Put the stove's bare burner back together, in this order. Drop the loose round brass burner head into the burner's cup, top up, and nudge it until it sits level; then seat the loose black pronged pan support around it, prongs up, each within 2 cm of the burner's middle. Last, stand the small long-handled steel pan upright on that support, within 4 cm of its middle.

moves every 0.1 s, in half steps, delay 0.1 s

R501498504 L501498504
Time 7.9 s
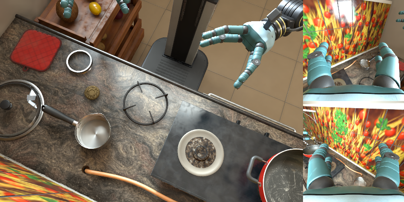C571 R475617342521507403403489478112t519434631i519566631m481566631r481434631e445680428 L548631318417507444444502583112t519566631i519434631m481434631r481566631e655668372

R501502504 L501502504
R500512502e500514500 L501512504e500512500
R500526502e500528500 L500526502e500528498
R500542502e500544500 L500542502e500542498
R498556502e503556504 L500556502e500554502
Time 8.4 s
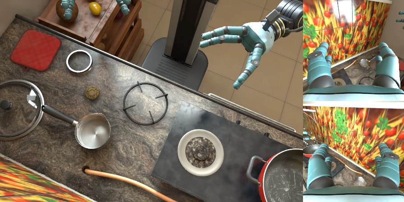C571 R475619342521507403403489478112t519434631i519566631m481566631r481434631e445683428 L548634318417507444444502583112t519566631i519434631m481434631r481566631e654671372

R498562502e503562506 L500562502e501560504
R501564504e503562506 L501562504e499562504
R501556504e500556502 L501556504e500556500
R501552504e500554500 L501552504e500554498
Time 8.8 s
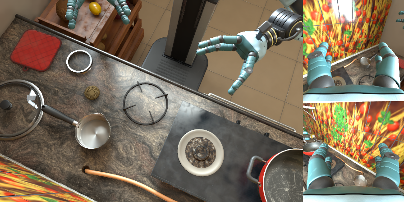C571 R475630342521507403403489478112t519434631i519566631m481566631r481434631e445693429 L548644318417507444444502583112t519566631i519434631m481434631r481566631e654681372

R500552502e500554498 L500552502e500552498
R500554502e500554500 L500554502e500554500
R500554502e500556500 L500554502e500554500
R501554504e500554500 L501554504e500554500
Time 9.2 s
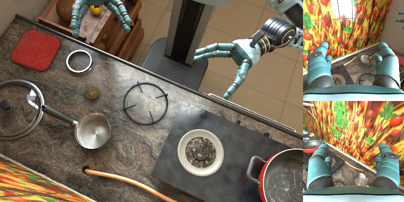C571 R475639342521507403403489478112t519434631i519566631m481566631r481434631e445702429 L548653318417507444444502583112t519566631i519434631m481434631r481566631e655690372

R501552504e500554498 L501552504e500554498
R501552504e500554498 L501552504e500554498
R500552502e500554498 L500554502e500556498
R500554502e500556500 L500554502e500556500
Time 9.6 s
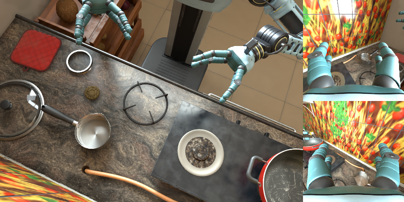C571 R475647342521507403403489478112t519434631i519566631m481566631r481434631e445711429 L548661318417507444444502583112t519566631i519434631m481434631r481566631e654699372

R500552502e500554498 L500552502e500554498
R501544504e499548492 L501542504e499546494
R499530504e499534492 L501528504e499534494
Re499518494
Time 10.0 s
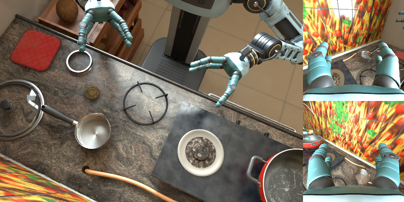C571 R475656342521507403403489478112t519434631i519566631m481566631r481434631e445719428 L548670318417507444444502583112t519566631i519434631m481434631r481566631e654707372

hold
L500502502
hold
R500500502
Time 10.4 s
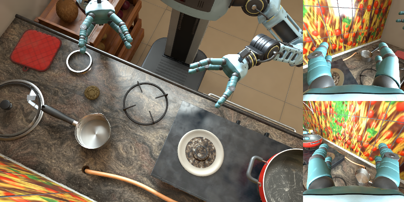C571 R475657342521507403403489478112t519434631i519566631m481566631r481434631e445720428 L548671318417507444444502583112t519566631i519434631m481434631r481566631e654708372

hold
Rt500503500i500497500m500497500r500503500
R490518503t500512500i500488500m500488500r500512500
R479542505502502500500
R464572505510504498500t500511500i500489500m500489500r500511500
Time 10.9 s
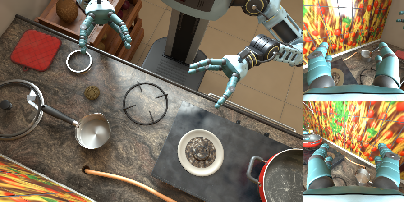C571 R474658342521507403403489478102t519442632i519559632m481559632r481441632e445721430 L548671318417507444444502583112t519566631i519434631m481434631r481566631e654708372

R455592507518508497500t500511499i500490499m500490499r500510499
R447608508528514498500t500511500i500489500m500489500r500511500
R444618506536518497500t500504501i500493501m500493501r500507501
R444624506540520498500t500502500i500498500m500498500r500502500
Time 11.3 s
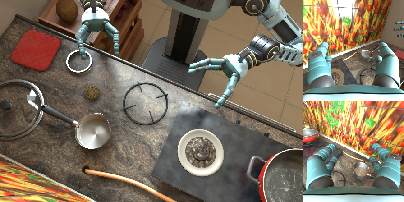C571 R466673343516517403402492482076t519455631i519547631m481547631r481453631e445727440 L548671318417507444444502583112t519566631i519434631m481434631r481566631e654708372

R446626506544522495500t500506500i500492500m500492500r500508500
R448626506544522495500t500517498i500476497m500476497r500524497
R452626505546522495500t500501500i500498500m500498500r500502500
R454628505546522497500
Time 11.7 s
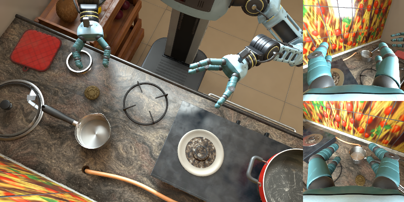C571 R457694343506539408400498492053t519465631i519534631m481534631r481467631e445729446 L548671318417507444444502583112t519566631i519434631m481434631r481566631e654708372

R458630504544522497500i500511500m500511500r500489500
R462632506544522497500
R468632505544522495500
R474628504540520496500
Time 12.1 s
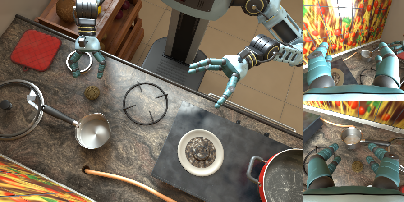C571 R450717344497561420400500504069t519458631i519542631m481542631r481458631e445730448 L548671318417507444444502583112t519566631i519434631m481434631r481566631e654708372

R480624503532516497500e509510503
R486608502522510499500e509512509
R492588503514506500500e508512513
R497560505
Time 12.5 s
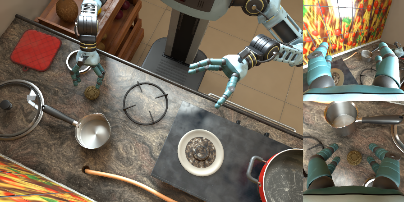C571 R447737344492574433401500513069t519457631i519543631m481543631r481457631e447732449 L548671318417507444444502583112t519566631i519434631m481434631r481566631e654708371

R499536504
hold
hold
hold
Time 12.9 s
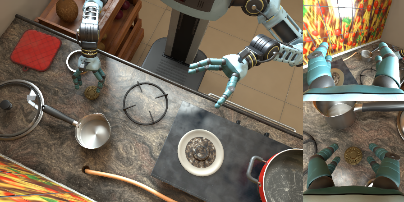C571 R446743345491575434401500514069t519457631i519543631m481543631r481457631e448733451 L548671318417507444444502583112t519566631i519434631m481434631r481566631e654708371

hold
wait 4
R502504500510500498500i500499500m500499500r500501500
R502512498522502497500
R501518496534502495500
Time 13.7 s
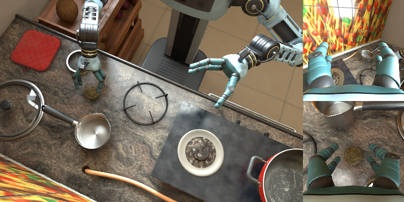C571 R446744344491578438401500514069t519457631i519543631m481543631r481457631e447732448 L548671318417507444444502583112t519566631i519434631m481434631r481566631e654708371

R501520494540500494500
R501520494543500493500
R501520496543500493500
R501518496545500493500
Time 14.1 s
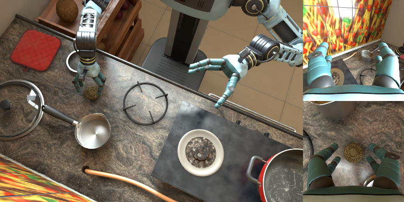C571 R446748343494590458401500514069t519457631i519542631m481542631r481458631e448729437 L548671318417507444444502583112t519566631i519434631m481434631r481566631e654708371

R499518496546500495500
R499518496546500495500
R502520498544500495500
R502520498540500494500
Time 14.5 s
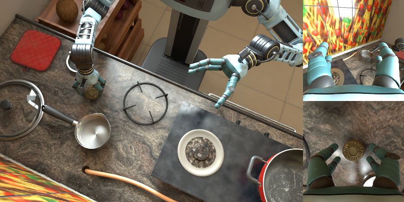C571 R446752343497598482401500514069t519457631i519542631m481542631r481458631e450724425 L548671318417507444444502583112t519566631i519434631m481434631r481566631e654708371

R500518500536500495500
R500518500526500496500
R500520502
R500516502506500501500 L501498504
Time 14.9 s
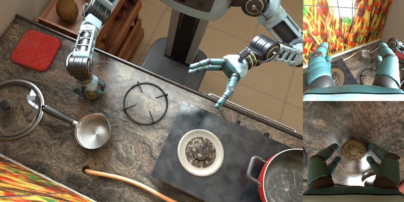C571 R447755343500600499401500514069t519457631i519542631m481542631r481458631e452720418 L548671318417507444444502583112t519566631i519434631m481434631r481566631e654708371

R501512504
hold
hold
hold
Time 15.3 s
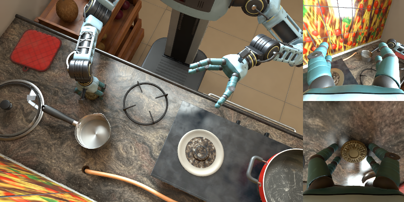C571 R447757343499600500401499514069t519457631i519542631m481542631r481458631e453720417 L548671318417507444444502583112t519566631i519434631m481434631r481566631e654708372

hold
Rt500501500i500498500m500498500r500502500
R498500502498500498500t500505500i500491500m500491500r500509500
Rt500510500i500489500m500489500r500511500
Rt500511500i500488500m500488500r500512500
R498498502t500512500i500488500m500488500r500512500
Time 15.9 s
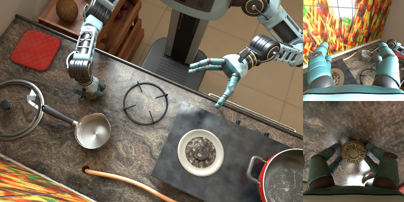C571 R446757343500600499401500514052t519466631i519534631m481534631r481466631e453720418 L548671318417507444444502583112t519566631i519434631m481434631r481566631e654708371

Rt500506500i500499500m500498500r500502500
Rt500505498i500491498m500490498r500510498
Rt500510497i500482495m500481495r500518495
Rt500513497i500476494m500475494r500523494
Rt500513497m500477494
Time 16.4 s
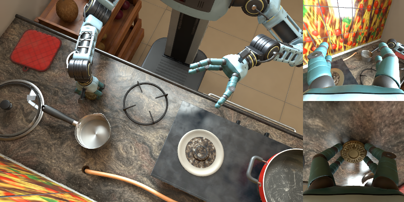C571 R446757343500600499401500514046t519469631i519531631m481532631r481468631e453720418 L548671318417507444444502583112t519566631i519434631m481434631r481566631e654708371

R500496502
R500492502
R502484502
R507478505i500479495
R521474517492502503500
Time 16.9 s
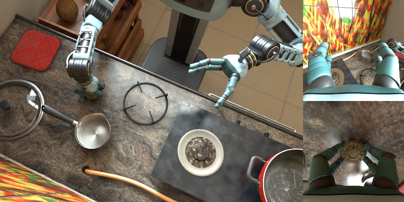C571 R447755343500600499401500514045t519469630i519530631m481532631r481468631e452720418 L548671318417507444444502583112t519566631i519434631m481434631r481566631e654708371

R539474530487502506500e482518539
R560478548479504507500e470524565
R576484559477506508500e461516577
R589492569486506502500e461500565
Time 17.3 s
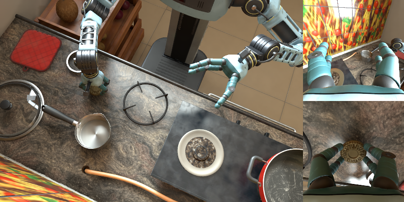C571 R454751349495599489401497517045t519470630i519530631m481532631r481468631e448723426 L548671318417507444444502583112t519566631i519434631m481434631r481566631e654708372

R594498571501506496500e466484540
R587502564517506489500e472472512
R575502555523506488500e479468495
R559502544521504491500e484470488
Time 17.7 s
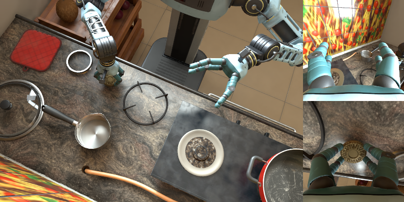C571 R469751359498600492402499520045t519470630i519530631m481532631r481468631e443720431 L548671318417507444444502583112t519566631i519434631m481434631r481566631e654708372

R544500534515502494500e486472490
R528500522510502497500e489478494
R516498514e491482495
Re493488497
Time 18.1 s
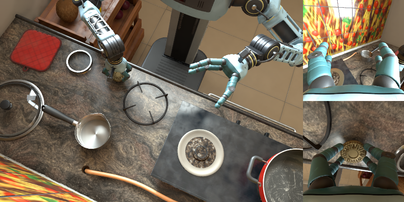C571 R474752363500600499402500521045t519470630i519530631m481532631r481468631e441716430 L548671318417507444444502583112t519566631i519434631m481434631r481566631e654708372

hold
hold
hold
R500506502
R500514502e496494503
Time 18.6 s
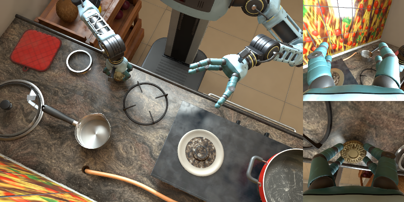C571 R475752364500600499402500521045t519470630i519530631m481532631r481468631e441715430 L548671318417507444444502583112t519566631i519434631m481434631r481566631e654708371

R500520502e494492503
R500520502e492488503
R500516502
R501512504t499511498i501480494m501478494r501523494
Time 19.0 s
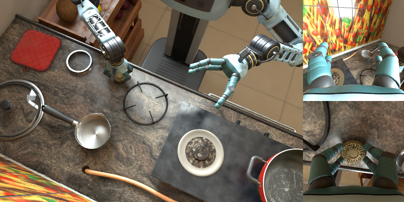C571 R475755364500600499402500521045t519470630i519530631m481532631r481468631e440714431 L548671318417507444444502583112t519566631i519434631m481434631r481566631e654708372

R501508504
R501506504t499508499i501484496m501483496r501517496
Rt500503500i500495499m500494499r500506499
Rt500499500i500501500m500501500r500499500
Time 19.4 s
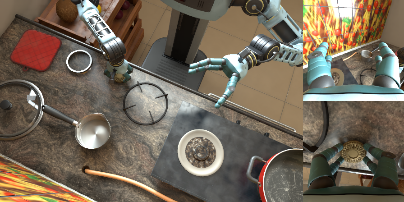C571 R475756364500600499402500521046t519469631i519531631m481532631r481468631e440714431 L548671318417507444444502583112t519566631i519434631m481434631r481566631e654708372

Rt500497500i500503500m500503500r500497500
Rt500495500i500505500m500505500r500495500
Rt500491500i500510500m500509500r500491500
Rt499491500i500510500r500492500
Rt499495500i500506500m500504500r500496500
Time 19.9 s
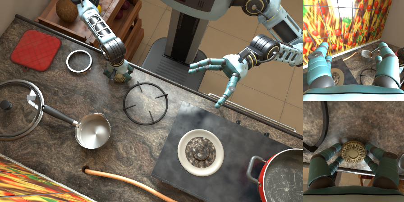C571 R475757364500600499402500521060t519462631i519538631m481539631r481461631e440714431 L548671318417507444444502583112t519566631i519434631m481434631r481566631e654708372

Ri500502500
hold
Ri500499500
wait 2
R492478501 L479514507t500488500i500512500m500512500r500488500
R482456503498500500500 L457530513502500498500
R456442505490500502500 L428548519503498495500t500489500i500511500m500511500r500489500
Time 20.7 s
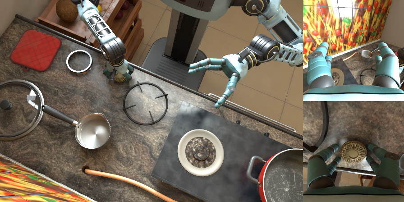C571 R474755364500600499402500521067t518458631i519541631m481541631r481459631e439713431 L547672318417507444444502583104t519560632i519439632m481439632r481561632e653709370

R432440506482500503500 L411560526507498491500t500489499i500511499m500511499r500489499
R406442508473500506500 L398568532512496484500t500489500i500511500m500511500r500489500
R392444508465500507500 L391574539517496479500t500498500i500503500m500503500r500497500
R386446509459498510500 L391576543519496477500t500489500i500518500m500518500r500482500
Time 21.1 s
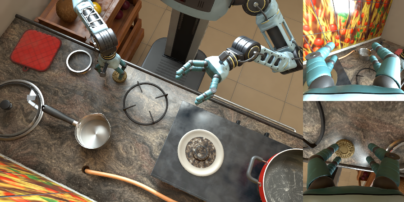C571 R463746364498599489402501521067t518458631i519541631m481541631r481459631e433708440 L533682321419514443443501582077t519546631i519452631m481452631r481548631e638718362

R384448512457498511500 L392578547520494475500t500497500i500504500m500504500r500496500
R384448512455500511500 L396580550520494473500t500486499i500519499m500519499r500481499
R384450512455500511500 L399582554522494472500t500502500i500497500m500497500r500503500e373518475
R384452510455500511500 L404584557522494472500
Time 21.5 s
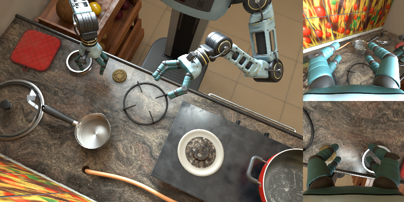C571 R444737365493593465402501521067t518458631i519541631m481541631r481459631e428700459 L515696328424532443440500580057t519537631i519464631m481464631r481536631e616723356

R384452510457498511500 L408584559522494472500i500492500m500492500r500508500
R390454509461500510500 L412586562520494475500
R398458508469500507500 L415586566520494475500
R414464507479500505500 L420586571520494475500e396508520
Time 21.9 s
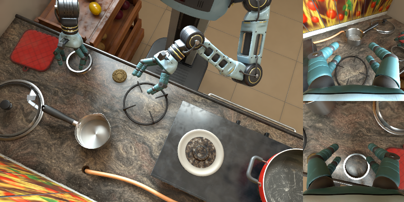C571 R425730366489582445402500520067t518458631i519541631m481541631r481459631e428689474 L500710337432549445437500578069t519543631i519458631m481458631r481542631e597726356

R432472504 L424586574522494474500e401504525
R458482502494500503500 L429588578522494474500e408504532
L433588581521496477500e413506542
R496494503498500500500 L440586582517496479500e426510546
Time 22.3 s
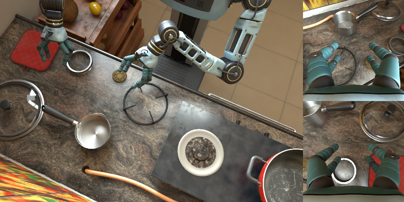C571 R414726366488578439402500520067t518458631i519541631m481541631r481459631e429686476 L487725349443565450434500575069t519543631i519458631m481458631r481542631e582726361

L450580581514498484500e438512546
L460568571e455512539
L470554557
L483534537502500500500
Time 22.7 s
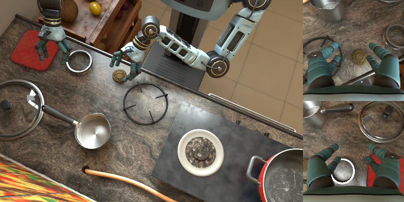C571 R414725366488578438402500520067t518458631i519541631m481541631r481459631e429686476 L478739362450573454433501574069t519543631i519458631m481458631r481542631e573728368

L491520522
hold
hold
hold
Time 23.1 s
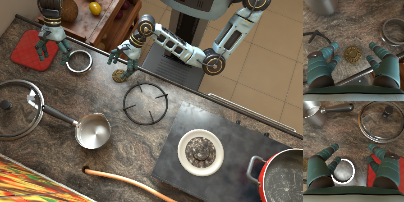C571 R414725366488578438402500520067t518458631i519541631m481541631r481459631e429686476 L476742365450574454433500574069t519543631i519458631m481458631r481542631e572729369

hold
hold
L504498501
R504498499
R506498499 L506498501
L504498501
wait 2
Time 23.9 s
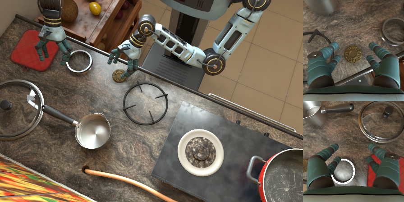C571 R414725366488578438402500520067t518458631i519541631m481541631r481459631e429686476 L476742365450574454433500574069t519543631i519458631m481458631r481542631e572729369

hold
L502498502e498486486
Le498462462
Le497436442
Le496418434
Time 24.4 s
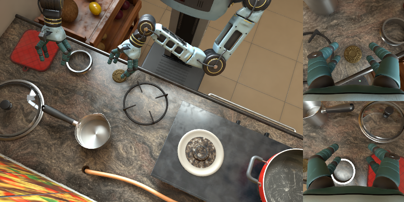C571 R414725366488578438402500520067t518458631i519541631m481541631r481459631e429686476 L476742366450573454433500574069t519543631i519458631m481458631r481542631e572725365

Le494408436
Le492402445
L504504497509500493500t500496500i500506500m500506500r500494500e488414459
L501512496516500483500t500499500i500501500m500501500r500499500
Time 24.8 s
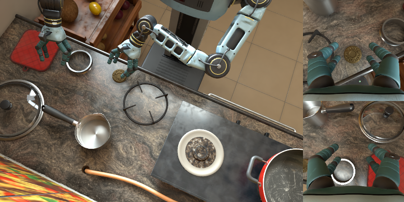C571 R414725366488578438402500520067t518458631i519541631m481541631r481459631e429686476 L476742366450573454433501574069t519543631i519458631m481458631r481542631e571710355

L499518492522500474500
R502498502 L497518494528500469500i500498500m500498500r500502500e473482510
L497520494531500467500e470486515
L497518496531500467500
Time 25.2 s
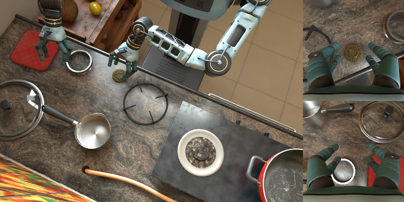C571 R414725366488578438402500520067t518458631i519541631m481541631r481459631e429686476 L476745365461584463433501574067t519542631i519459631m481459631r481541631e567706356

L497520496531500467500
L497520496531500467500
L497520496531500467500
L499522496531500467500
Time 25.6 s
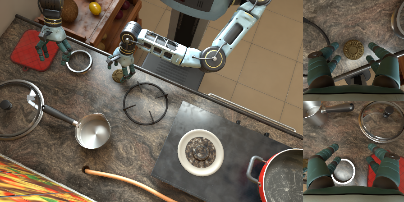C571 R414725366488578438402500520067t518458631i519541631m481541631r481459631e429686476 L475749364479596480433500574067t519542631i519458631m481458631r481541631e561704360

L500520498530500469500
L500520500526500472500
L502520500519500479500
L502522502512500488500
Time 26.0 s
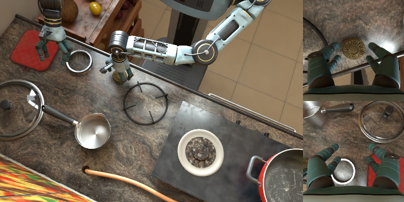C571 R414725366488578439402500520067t518458631i519541631m481541631r481459631e429686476 L475753364496600496433500574067t519542631i519458631m481458631r481541631e553702366

L504518501505500495500
L504512501
L502506502
hold
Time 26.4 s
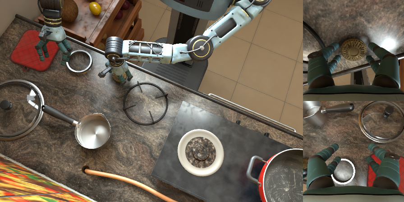C571 R414725366488578438402500520067t518458631i519541631m481541631r481459631e429686476 L475756364500600500433500574067t519542631i519458631m481458631r481541631e552702368

hold
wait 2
Lt500499500i500501500m500501500r500499500
Lt500496500i500507500m500507500r500493500
Li500504500m500504500r500496500
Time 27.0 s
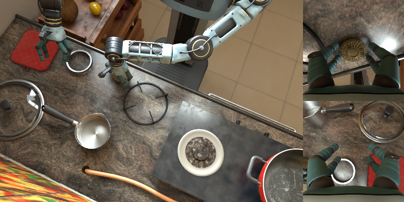C571 R414725366488578438402500520067t518458631i519541631m481541631r481459631e429686476 L475756364500600500433500574065t519541631i519460631m481460631r481540631e552702368

Lt500488500i500511500m500511500r500489500
Lt500488500i500512500m500512500r500488500
Lt500488500i500512500m500512500r500488500
L504500499t500498499i500505499m500504499r500496499
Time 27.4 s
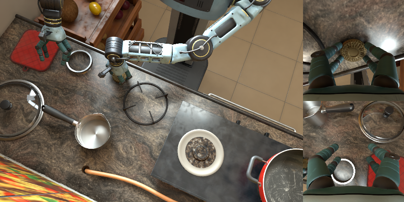C571 R414725366488578438402500520067t518458631i519541631m481541631r481459631e429686476 L475756364500600500433500574048t519532631i519468632m481468632r481532632e552702368

Lt500493498i500513497m500512497r500488497
Lt500487496i500522494m500521494r500480494
Lt500485496i500522494m500521494r500478494
L502496502t500486497r500478494
L502490502
L504482501
L506472499498500502500
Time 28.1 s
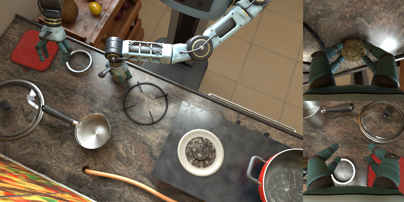C571 R414725366488578438402500520067t518458631i519541631m481541631r481459631e429686476 L475756364500600500433500574046t519531631i519469631m481469631r481531631e552702368

L513456494497500507500
L522438485494500511500e532486459
L539428466489498520500e561490436
L557424449486496528500
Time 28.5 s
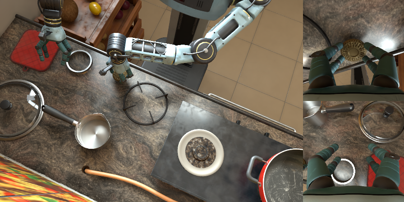C571 R414725366488578438402500520067t518458631i519541631m481541631r481459631e429686476 L478747361494600497433499574046t519531631i519469631m481470631r481531631e557701362

L573430434481494533500
L584436425477492536500
L589446420471490537500
L593456417469490535500
